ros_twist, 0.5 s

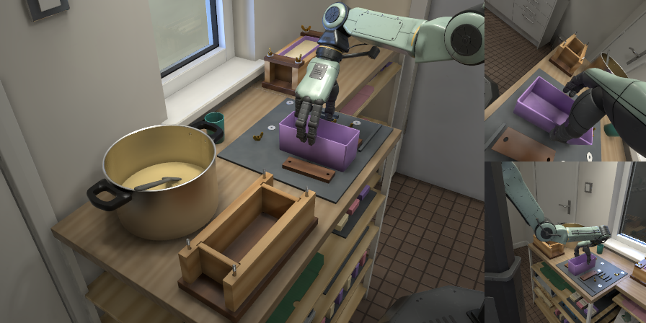R 370 -386 93, 0 0 -100, 76 65 0, 93, tips 19 0 149, 31 112 150, 8 112 150, -14 48 79. Base. Camera 757 498 703, -17 -78 -60, -97 24 -4

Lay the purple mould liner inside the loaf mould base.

twist: {linear: {x: 0.000, y: 0.000, z: -0.001}, angular: {x: 0.00, y: 0.00, z: 0.00}}
gripper: {position: 0.082}
thumb: {thumb_x: 0.000, thumb_y: 0.012, thumb_z: 0.000}
index: {index_x: 0.000, index_y: -0.011, index_z: 0.000}
middle: {middle_x: 0.000, middle_y: -0.013, middle_z: 0.000}
ring: {ring_x: 0.000, ring_y: 0.000, ring_z: 0.000}
cmd_vel: {linear: {x: 0.000, y: 0.000}, angular: {z: 0.000}}
